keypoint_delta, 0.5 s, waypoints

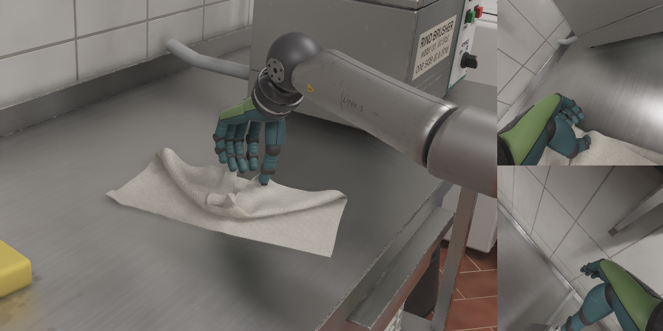R -26 75 1244, 0 100 0, -97 0 26, 96, tips 15 -12 123, 21 106 124, 4 106 125, -13 107 122, -28 104 102. L 40 429 918, 0 100 0, 44 0 -90, 32, tips 15 -23 124, 21 -70 126, 4 -70 125, -12 -70 122, -28 -73 109. Camera 1313, 3 42 91, 100 -7 0

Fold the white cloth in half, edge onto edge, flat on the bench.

R500500500 L501463492501500495498500504t500500500i500500500m500499500r500500500l500500500
